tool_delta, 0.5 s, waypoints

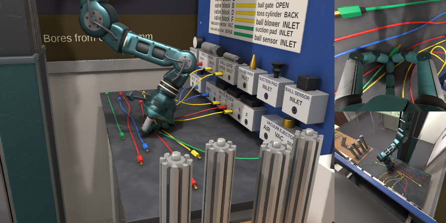R -48 370 884, -27 85 45, 50 -27 82, 8, tips 0 -13 136, 12 7 136, -8 5 136. Base. Camera 375, 0 34 94, 100 -1 0

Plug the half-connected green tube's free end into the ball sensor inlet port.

R482493480500501502492t500503498i494496496m506497496 B500500501
